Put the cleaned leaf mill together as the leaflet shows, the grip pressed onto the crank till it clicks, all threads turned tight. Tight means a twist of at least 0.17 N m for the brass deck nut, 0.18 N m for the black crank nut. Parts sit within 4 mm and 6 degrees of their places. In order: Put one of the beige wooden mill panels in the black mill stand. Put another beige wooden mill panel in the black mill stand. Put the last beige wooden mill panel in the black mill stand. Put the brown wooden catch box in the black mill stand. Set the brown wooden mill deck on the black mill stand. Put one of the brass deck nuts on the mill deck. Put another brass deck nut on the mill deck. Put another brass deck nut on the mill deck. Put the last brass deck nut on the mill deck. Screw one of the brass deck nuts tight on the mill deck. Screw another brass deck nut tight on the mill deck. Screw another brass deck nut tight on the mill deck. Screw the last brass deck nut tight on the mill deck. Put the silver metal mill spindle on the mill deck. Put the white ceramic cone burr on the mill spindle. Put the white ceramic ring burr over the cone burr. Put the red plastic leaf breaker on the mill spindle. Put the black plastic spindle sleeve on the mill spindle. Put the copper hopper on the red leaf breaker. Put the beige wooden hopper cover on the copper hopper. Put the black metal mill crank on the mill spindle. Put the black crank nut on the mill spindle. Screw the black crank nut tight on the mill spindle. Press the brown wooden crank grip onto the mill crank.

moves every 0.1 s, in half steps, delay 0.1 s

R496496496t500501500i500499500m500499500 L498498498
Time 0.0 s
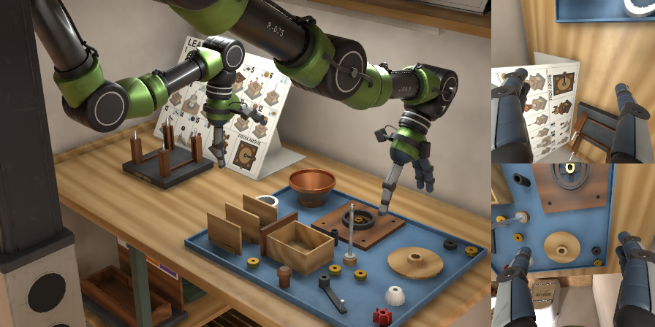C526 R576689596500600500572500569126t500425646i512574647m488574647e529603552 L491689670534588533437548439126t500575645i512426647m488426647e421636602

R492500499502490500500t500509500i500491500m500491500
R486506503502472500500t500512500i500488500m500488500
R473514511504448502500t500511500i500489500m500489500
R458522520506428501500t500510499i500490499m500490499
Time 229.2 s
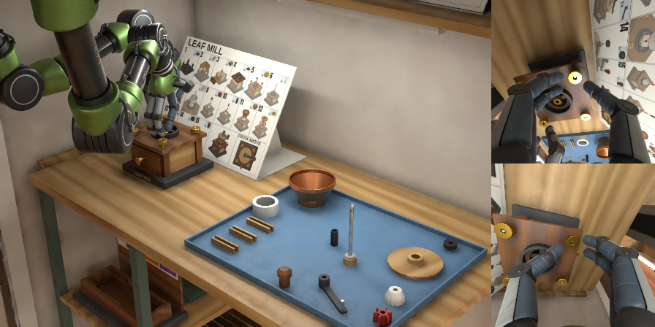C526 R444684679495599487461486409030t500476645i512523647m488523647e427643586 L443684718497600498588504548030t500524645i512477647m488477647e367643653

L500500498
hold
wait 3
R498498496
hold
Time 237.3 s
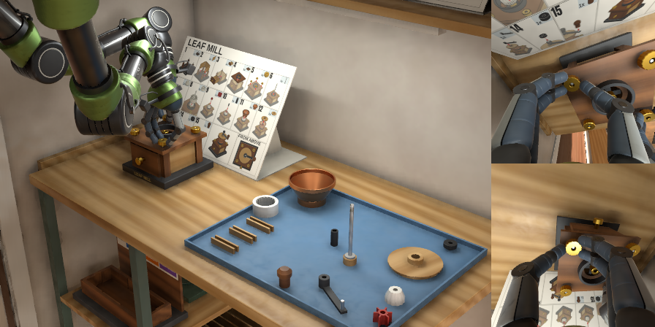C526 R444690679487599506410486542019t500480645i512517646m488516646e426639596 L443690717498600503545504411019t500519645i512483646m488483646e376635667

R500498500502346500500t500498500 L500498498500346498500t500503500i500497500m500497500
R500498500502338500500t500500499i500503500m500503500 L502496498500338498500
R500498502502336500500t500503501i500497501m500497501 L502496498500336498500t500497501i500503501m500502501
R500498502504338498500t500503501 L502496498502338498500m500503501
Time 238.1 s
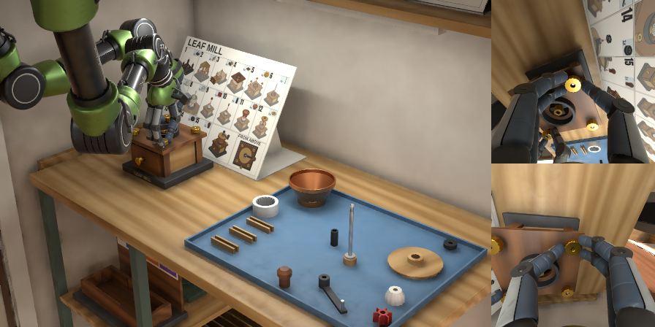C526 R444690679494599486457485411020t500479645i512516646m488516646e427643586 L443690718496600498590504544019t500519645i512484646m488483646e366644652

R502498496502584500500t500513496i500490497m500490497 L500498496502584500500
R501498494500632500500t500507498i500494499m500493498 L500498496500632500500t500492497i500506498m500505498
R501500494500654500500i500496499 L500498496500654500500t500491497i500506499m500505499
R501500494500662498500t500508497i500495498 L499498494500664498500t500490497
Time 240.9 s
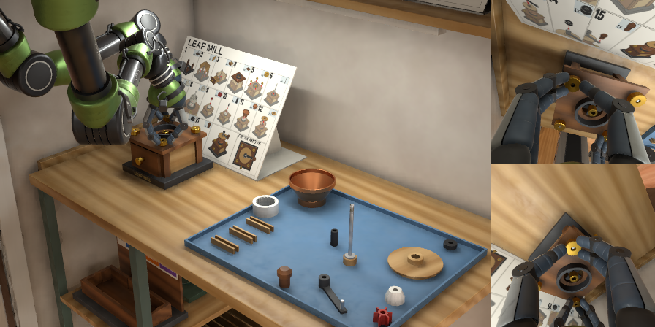C526 R444690679485599503402485515014t500482644i512513645m488514646e426640595 L443690717497600504569505428014t500517644i512486646m488486646e375637665

R502498496498562498500t500499500i500501500m500501500 L500496496496564498500t500501500i500499500m500499500
R502498498498484500500t500497500i500502500m500502500 L500498496498484500500t500503500i500498500m500498500
R500498500500416500500t500496500i500503500m500503500 L500498498500416500500t500504500i500497500m500497500
R500500500500368500500t500496500i500504500m500504500 L500498498500368502500t500504500i500496500m500496500
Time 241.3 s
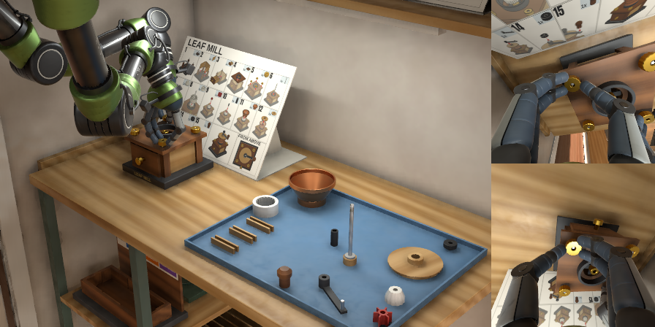C526 R444690679487599506410486541018t500480644i512515646m488516646e426639596 L443690717499600504545504411018t500520644i512484646m488484646e376636666

R500498500502346500500t500498500 L500498496500346500500
R500498502502338500500i500504500m500504500 L502496496500338498500i500495500m500496500
R502498502502336498500t500502501i500497501m500497501 L502498498500336496500t500498501i500503500m500503500
R500498502504338498500t500503501i500497501 L502498500502338496500
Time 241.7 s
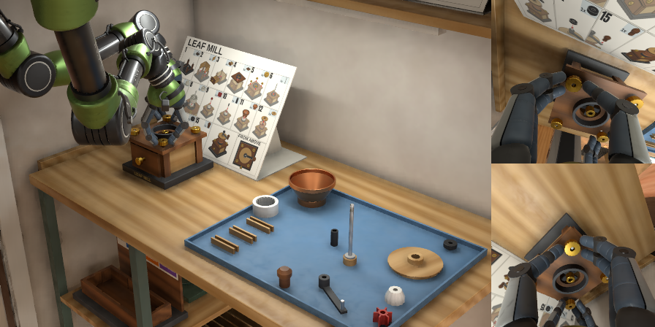C526 R443690679485599494408484464025t500478645i512519646m488520646e426642589 L442690717495600501595505471026t500523644i512480646m488480646e369641658

R500498502504348498500t500503501 L504498500502348496500t500497501m500503501
R500498502504386500500t500501499i500500499m500500499 L504496500504386496500t500500501i500499500m500499500
R500498502504438500500t500505498i500498498m500498498 L504496498504438496500t500496498i500502499m500501499
R502498498502516500500t500512496i500492497m500491497 L500496498502516498500t500490497i500507498m500507498
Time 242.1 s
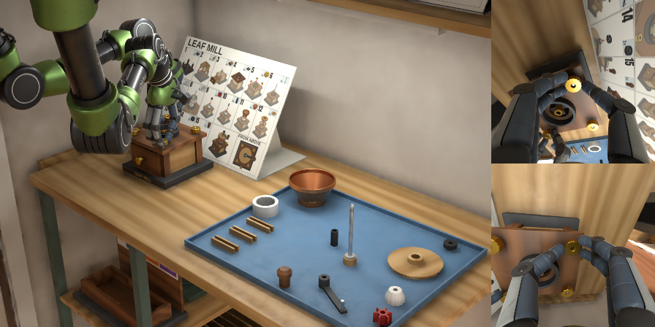C526 R444690679494599486460485410019t500480645i512516646m488516646e427643586 L443690718497600498588504547020t500521645i512483646m488483646e366644652

R502498496502584500500i500491498 L500498496502584500500t500487495i500510497m500510497
R502498496500632500500t500507498i500494499m500493498 L500498496502632500500t500491497i500508498m500507498
R501500494500654500500t500507498 L500498496500654500500t500493498i500505499m500504499
R501500494500662498500t500509497 L500498496500664498500t500492497i500506498m500505499
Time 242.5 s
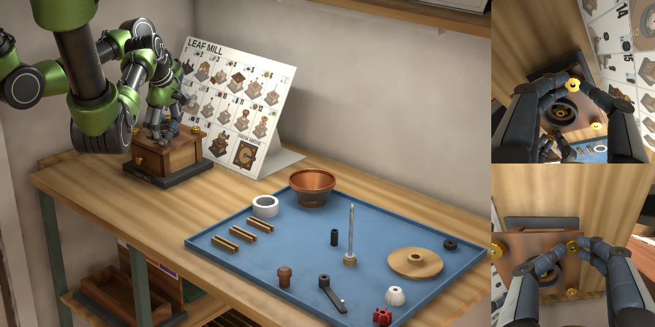C526 R444690679488599490426485434014t500482645i512513645m488514646e426642588 L443690717495600500600505506014t500518644i512486646m488487645e368642656

R501498494500664496500t500510496i500494498m500493498 L500498496498666498500t500490496i500507497m500506498
R501498494500664496500t500512496i500493498 L500498496498666498500
R501498494500654496500 L500496496496654498500
R501498494498612496500t500511496m500492497 L500496496496614498500
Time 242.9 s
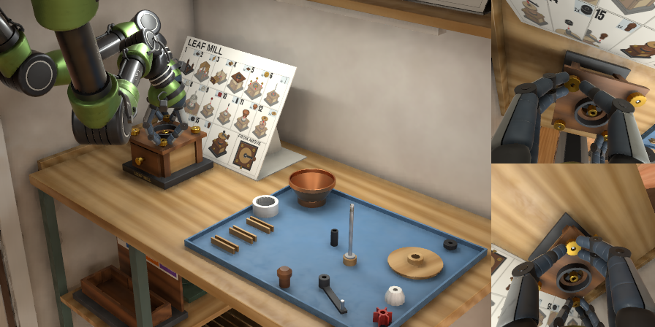C526 R444690678485599503402485514014t500483644i512513646m488514646e426640594 L443690717496600504569505428014t500517644i512486646m488487645e375637665

R502498496498566498500
L500496496
hold
Rt500506498i500495498m500495498 Lt500494499i500505499m500504499
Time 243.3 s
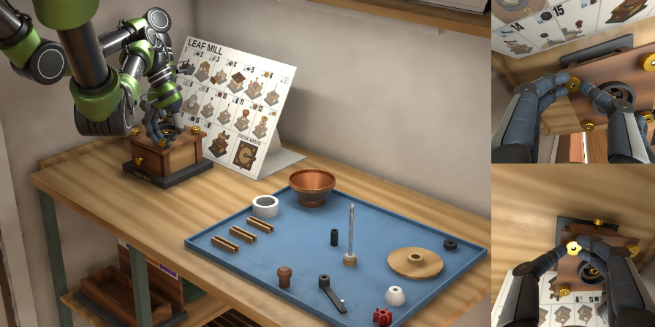C526 R444690678488599507415486550014t500483644i512513646m488514646e426638597 L443690717499600503537504407014t500517644i512486646m488486645e378634668

L500496496500502500500
hold
R500500496 L500498496t500494498
Rt500505499i500496499m500496499 Lt500496498i500504498m500504498
R500500496500502500500t500502500i500499500m500499500 L500498496500504500500t500499499i500502499m500501499
R500500498500496500500t500499500i500501500m500501500 L500498496500498500500t500501500i500499500m500499500
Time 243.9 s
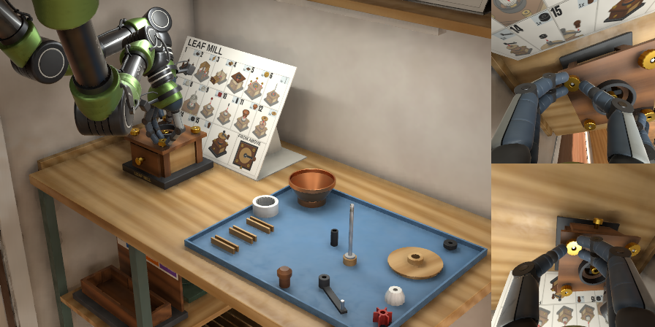C526 R444690678488599507415486551015t500483645i512514646m488515646e426638597 L443690717499600503536504407015t500517645i512485646m488486646e378634668

R500500498500456500500t500498500i500502500m500502500 L500498498500456500500t500502500i500498500m500498500
R500500500500406500500t500497500i500503500m500503500 L502498498500406500500t500503500i500497500m500497500
R500500500500366500500t500496500i500504500m500504500 L500500500500366500500t500504500i500496500m500496500
R500498500502346500500t500496500m500504500 L500498498500346500500t500505500i500494500m500494500
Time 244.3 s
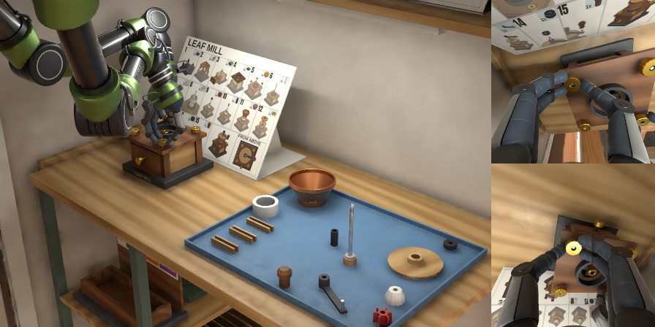C526 R444690679486599503405485526020t500480645i512517646m488517646e426640594 L443690717497600503559504419020t500520645i512482646m488483646e374637665

R500496502502338500500 L500496498502338498500t500504501m500495501
R500496502504336498500t500503500i500497500m500496500 L502496498502336498500t500497501i500504500m500503501
R500498502504338498500 L502496498502336496500t500497501i500504501m500504501
R500498502504348498500 L504498500504348496500t500495500i500504500m500505500
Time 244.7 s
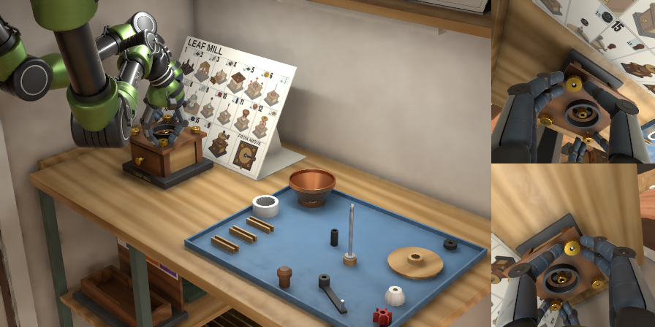C526 R444690679488599490425484436022t500479645i512517646m488517646e426643588 L442690717495600499600506503024t500522646i512481647m488481647e368642656

R500498502504386500500t500501500i500501500m500500499 L504498500504386496500t500498499i500500499m500501499
R500498500504438500500t500504498i500498499m500498499 L504496500504438496500t500495498i500503498m500503498
R502498498502516500500t500511497i500492498m500493498 L500496498502516498500t500490497i500508498m500508498
R502500496500584500500t500508497i500493498m500494498 L500498496502584500500t500487495i500510497m500510497
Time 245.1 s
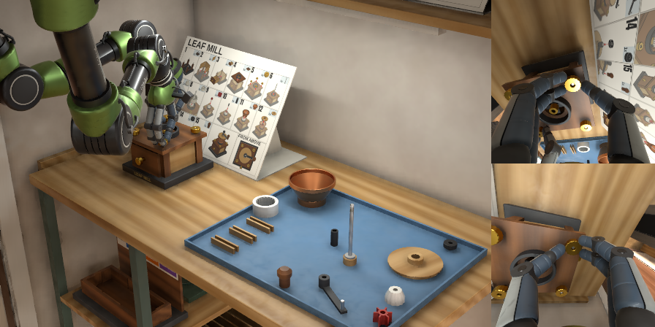C526 R444690679494599487461486409018t500481644i512516646m488516646e427643586 L443690718497600498588504547018t500519645i512483646m488484646e366644652

R502498496500632500500t500505499i500496499m500495499 L500498496500632500500t500489496
R501500494500654498500t500506498i500497499m500495499 L500498496500654500500t500488496i500507498
R501498494502664498500t500508497i500496498m500495498 L500498496500664498500t500489496
R501498494500666496500t500509497i500495498m500494498 L500498496500668498500
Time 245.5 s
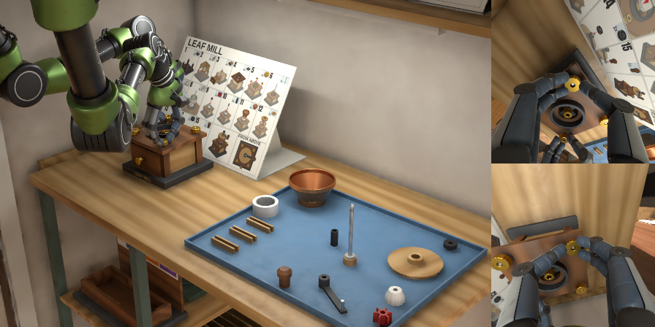C526 R444690679486599493414484452015t500482644i512514646m488514646e426642589 L443690717495600501599505485014t500517644i512486645m488487645e369641658

R501498494500664496500t500511496i500494498m500493497 L498498496498666496500
R501498494498654498500t500508497i500496498m500495498 L498496496496656498500t500492497i500505498m500505498
R501498494498614498500t500503499i500499499m500498499 L498496496496616498500t500497499i500502499m500502499
R502500496498562498500t500499500i500501500m500501500 L500496496496564498500t500501500i500499500m500499500
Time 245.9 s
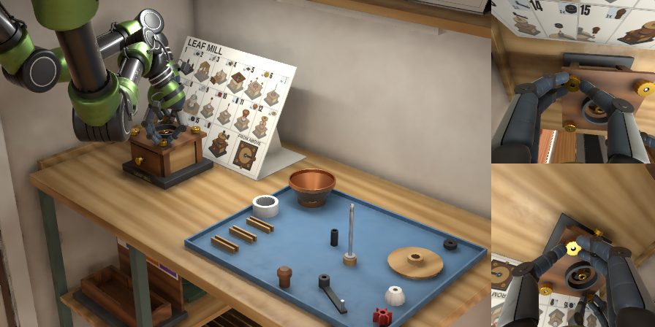C526 R444690678486599505407485533014t500482644i512513645m488514645e426639596 L443690717498600505554505416014t500517644i512486645m488486645e376635667

R500498498498484498500t500497500i500502500m500502500 L500498496498486500500t500502500i500498500m500498500
R500498500500416500500t500496500i500503500m500503500 L500498498498418500500t500503500i500497500m500497500
R500498500500368500500t500496500i500503500m500503500 L500498498500370500500t500503500i500496500m500496500
R500498500502346500500 L500498498500346498500t500503500
